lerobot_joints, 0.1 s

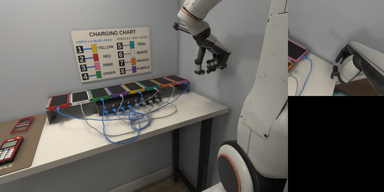R joints 20 -9 111 -57 71 66, 493 -268 154, 15 -1 -99, 2 -100 2, 4, tips 24 48 155, 25 85 157, 9 61 105, -14 57 94, -30 55 84. Torso joints 310. Base. Camera -71 268 343, 87 -34 -36, -39 -92 -7
{"j1.pos": 19.6, "j2.pos": -8.9, "j3.pos": 111.2, "j4.pos": -57.3, "j5.pos": 71.4, "j6.pos": 66.0, "grip.pos": 3, "thumb_x.pos": 24.1, "thumb_y.pos": 47.7, "thumb_z.pos": 154.7, "index_x.pos": 25.2, "index_y.pos": 85.3, "index_z.pos": 156.6, "middle_x.pos": 9.3, "middle_y.pos": 61.4, "middle_z.pos": 105.1, "ring_x.pos": -13.9, "ring_y.pos": 57.1, "ring_z.pos": 93.9, "little_x.pos": -30.5, "little_y.pos": 55.4, "little_z.pos": 84.2, "t1.pos": 310.0, "forward.pos": 0.0, "left.pos": 0.0, "turn_left.pos": 0.0}

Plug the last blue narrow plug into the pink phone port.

{"j1.pos": 22.0, "j2.pos": -13.2, "j3.pos": 113.8, "j4.pos": -54.4, "j5.pos": 70.3, "j6.pos": 62.3, "grip.pos": 3, "thumb_x.pos": 24.1, "thumb_y.pos": 47.8, "thumb_z.pos": 154.6, "index_x.pos": 25.0, "index_y.pos": 86.0, "index_z.pos": 156.4, "middle_x.pos": 8.9, "middle_y.pos": 61.1, "middle_z.pos": 105.0, "ring_x.pos": -14.0, "ring_y.pos": 56.9, "ring_z.pos": 93.2, "little_x.pos": -29.6, "little_y.pos": 55.3, "little_z.pos": 83.8, "t1.pos": 309.9, "forward.pos": 0.0, "left.pos": 0.0, "turn_left.pos": 0.0}
